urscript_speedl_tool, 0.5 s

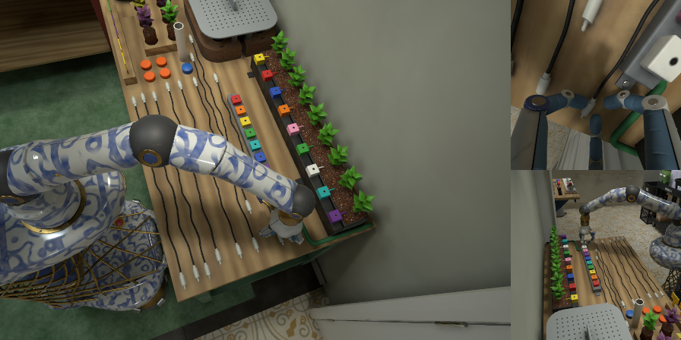R 158 912 231, 0 100 0, 94 0 35, 25, tips 0 -21 133, 18 10 133, -18 10 133. Base. Camera 929, 9 90 42, 100 -9 0

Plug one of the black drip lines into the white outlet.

speedl(in_tool([0.002, 0.003, 0.036, 0.00, 0.00, 0.00]), a=5)
rq_move(208)
set_thumb([0.000, 0.000, 0.000])
set_index([0.000, 0.000, 0.000])
set_middle([0.000, 0.000, 0.000])
set_base([0.000, 0.000, 0.000])
